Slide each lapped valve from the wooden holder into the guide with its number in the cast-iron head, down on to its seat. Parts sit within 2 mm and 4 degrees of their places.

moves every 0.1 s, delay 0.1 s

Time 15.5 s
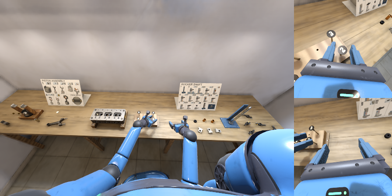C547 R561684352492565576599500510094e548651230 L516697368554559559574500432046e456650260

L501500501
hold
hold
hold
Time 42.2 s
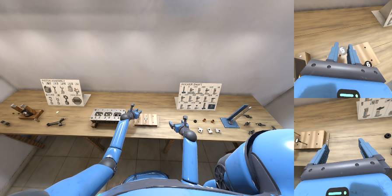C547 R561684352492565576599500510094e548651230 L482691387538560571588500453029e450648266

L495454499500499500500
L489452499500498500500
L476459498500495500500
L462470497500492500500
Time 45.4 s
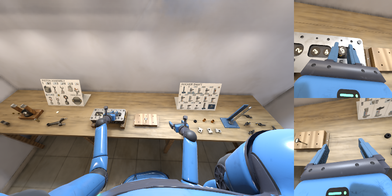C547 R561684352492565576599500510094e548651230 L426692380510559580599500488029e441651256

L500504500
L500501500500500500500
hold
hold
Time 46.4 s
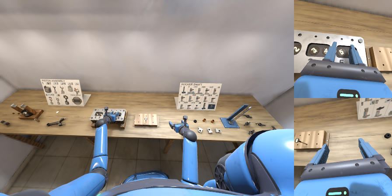C547 R561684352492565576599500510094e548651230 L426693380510560580599499488040e441651256

L527481495500506500500
L540488493500508500500
L549496492500510500500
L553499491500511500500
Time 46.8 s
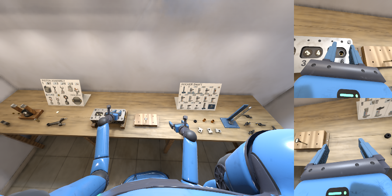C547 R561684352492565576599500510094e548651230 L440686378517560578598499479040e444652253

L553500491500511500500
L552500491499511500500
L552500491499511500500
L552500491500511500500
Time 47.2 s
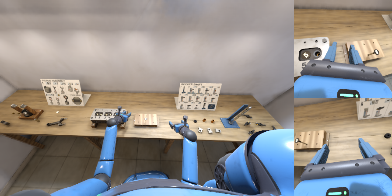C547 R561684352492565576599500510094e548651230 L461686375528560575594500465040e446653251

L552500490500511500500
L552500490500511500500
L550501491500511500500
L541505493500509500500
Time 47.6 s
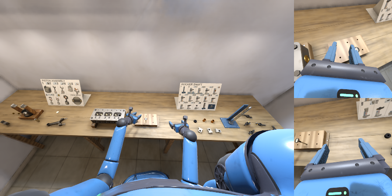C547 R561684352492565576599500510094e548651230 L487686370541561568586500448040e449652252

L530510496500507500500
L518517499
L508521500
L503519501500501500500
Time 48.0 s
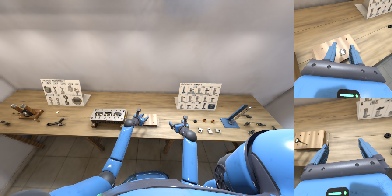C547 R561684352492565576599500510094e548651230 L498691369546561565581501442040e451652254

L501514501
L500507501
L500502500
hold
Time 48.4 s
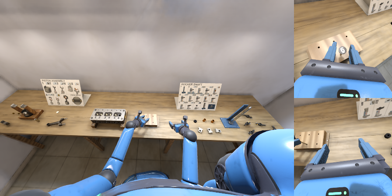C547 R561684352492565576599500510094e548651230 L499697369547561564581501441040e451652255

hold
L500499500499500500475
hold
L500500500
hold
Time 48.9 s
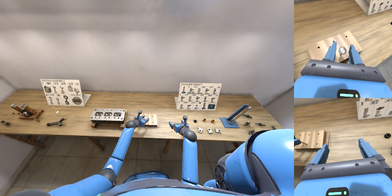C547 R561684352492565576599500510094e548651230 L499697369547561564581500441036e451652255

hold
hold
L500497500
L500491500
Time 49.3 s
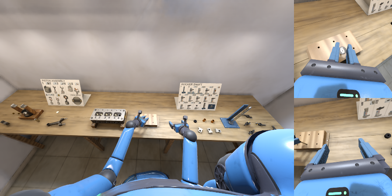C547 R561684352492565576599500510094e548651230 L499697369547561564581500441024e451652255

L500481500
L500470500
L498460500
L495453501501499499500
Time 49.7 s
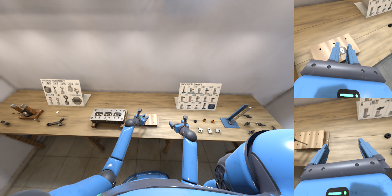C547 R561684352492565576599500510094e548651230 L499687369547562564581500441024e451652254

L486455503501497499500
L473463506500494500500
L461475508500491500500
L453487509500490500500
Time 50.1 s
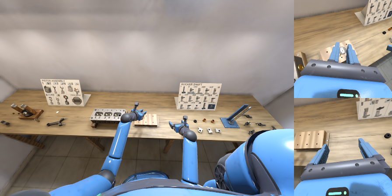C547 R561684352492565576599500510094e548651230 L490669371543561567584500446024e449652255

L449496509500489500500
L449499509500489500500
L449500509500488500500
L448500509500488501500
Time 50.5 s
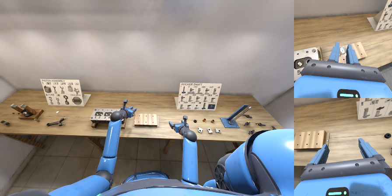C547 R561684352492565576599500510094e548651230 L470667374533561572591499459024e447652254

L449500509500489501500
L450500509500489500500
L456502508500490500500
L466507506500493500500
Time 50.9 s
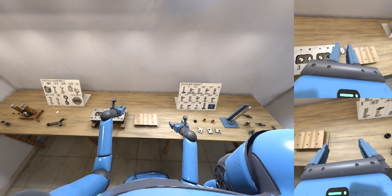C547 R561684352492565576599500510094e548651230 L445667378519561577597499477024e443651257

L477510503
L486509502500499501500
L492506501500499501500
hold
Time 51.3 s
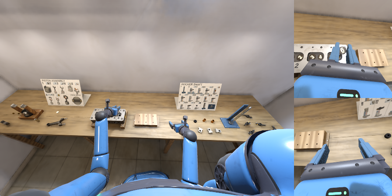C547 R561684352492565576599500510094e548651230 L436671380515561578598500481024e442651257

hold
hold
L500504500
L500508500
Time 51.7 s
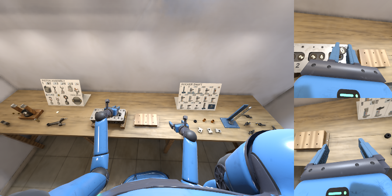C547 R561684352492565576599500510094e548651230 L435672380514561578598500482024e442651257

L501512500
L501515500500500501500
L500515499
L500512499
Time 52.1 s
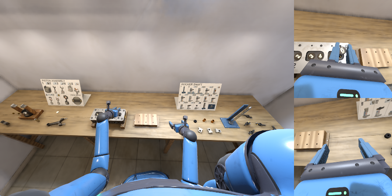C547 R561684352492565576599500510094e548651230 L435678380514561578598501482024e442651257

L500510500
L500511500
L500515500
L500519499
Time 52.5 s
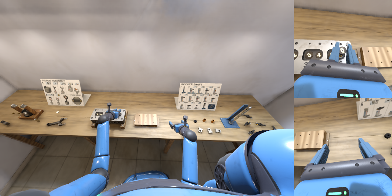C547 R561684352492565576599500510094e548651230 L435683380514561578598501482024e442651256

L500520499
L500520500
L500516500
L500510500500500500511
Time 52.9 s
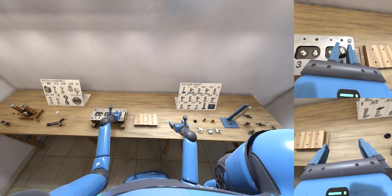C547 R561684352492565576599500510094e548651230 L435693380514561578598501482024e442651256

hold
L500501499
hold
hold
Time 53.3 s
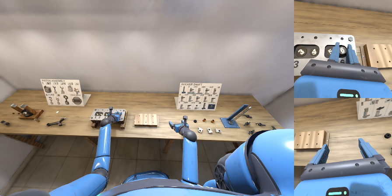C547 R561684352492565576599500510094e548651230 L435694380514561578598501482035e442651256

hold
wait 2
L500493500
L499484499500500500510
L496472492
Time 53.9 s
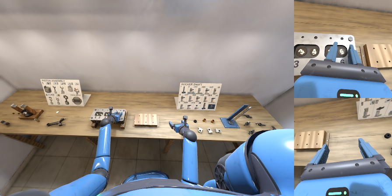C547 R561684352492565576599500510094e548651230 L435693380514561578598501482035e442651256

L492464483499500500532
L485464473498500500500
L480467464498500500540
L480471462498500500531
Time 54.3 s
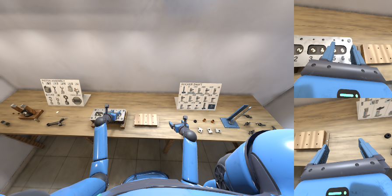C547 R561684352492565576599500510094e548651230 L432679373514562577598501482056e442653250

L482475466498500500523
L486482476
L491489485
L496495494
